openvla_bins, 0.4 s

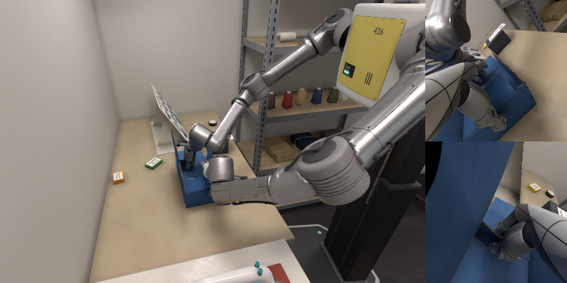R -116 114 1103, -14 91 40, -22 -42 88, 0, tips 18 45 133, 27 61 137, 6 57 134, -11 51 130. L -9 179 925, -19 78 60, 12 62 -77, 104, tips 14 -22 133, 27 -154 105, 4 -165 110, -19 -156 105. Base. Camera 700, 0 -86 -51

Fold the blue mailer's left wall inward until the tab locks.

128 128 128 128 128 128 0 128 128 128 128 128 128 128 128 128 128 129 128 139 128 131 122 143 144 255 128 128 128 128 128 128 128 128 128 128 128 128 128 128 128
